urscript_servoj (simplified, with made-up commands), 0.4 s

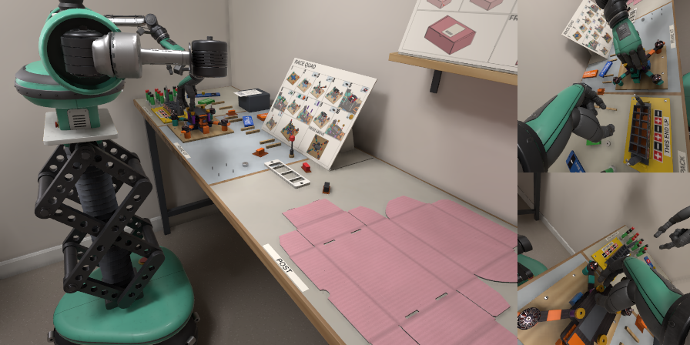R joints 90 16 -97 94 107 -51 -40, 361 135 92, 1 0 -100, -33 94 0, 22, tips 15 29 124, 24 65 125, 7 65 125, -10 40 66, -21 39 59. L joints 71 102 -67 118 117 -58 -41, 384 354 185, 0 0 -100, -64 77 -1, 21, tips 15 -22 125, 16 -72 125, 6 -44 75, -10 -40 66, -21 -39 60. Torso joints 293. Base. Camera 2 -1163 494, 40 79 -47, 89 -46 -1
right: servoj([1.5627, 0.2739, -1.6973, 1.6475, 1.8704, -0.8897, -0.6921])
right: rq_move(198)
right: set_thumb([0.015, 0.029, 0.124])
right: set_index([0.024, 0.065, 0.125])
right: set_middle([0.007, 0.065, 0.125])
right: set_ring([-0.010, 0.040, 0.066])
right: set_little([-0.021, 0.039, 0.059])
left: servoj([1.2430, 1.7761, -1.1682, 2.0600, 2.0480, -1.0103, -0.7078])
left: rq_move(199)
left: set_thumb([0.015, -0.022, 0.125])
left: set_index([0.016, -0.072, 0.125])
left: set_middle([0.006, -0.044, 0.075])
left: set_ring([-0.010, -0.040, 0.066])
left: set_little([-0.021, -0.039, 0.060])
set_torso([0.293])
set_base([0.000, 0.000, 0.0000])

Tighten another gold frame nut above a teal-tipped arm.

right: servoj([1.5617, 0.2758, -1.6995, 1.6495, 1.8665, -0.8856, -0.6873])
right: rq_move(234)
right: set_thumb([0.015, 0.036, 0.124])
right: set_index([0.024, 0.058, 0.125])
right: set_middle([0.007, 0.057, 0.125])
left: rq_move(200)
left: set_thumb([0.016, -0.022, 0.125])
left: set_index([0.015, -0.071, 0.125])
left: set_middle([0.005, -0.044, 0.075])
left: set_ring([-0.010, -0.040, 0.067])
set_base([0.000, 0.000, -0.0001])
